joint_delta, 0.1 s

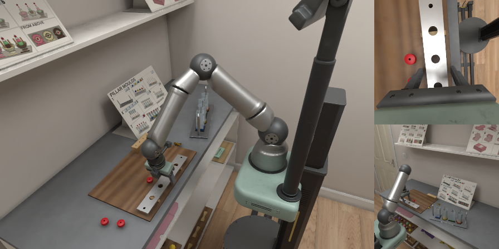R joints -5 44 42 109 -47 58 -15, 429 238 857, 0 -27 -96, -100 1 0, 70. Torso joints 508. Camera -29 874 1671, 38 -73 -57, -90 -43 -5

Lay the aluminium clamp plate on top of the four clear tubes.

R497504497499496498505500
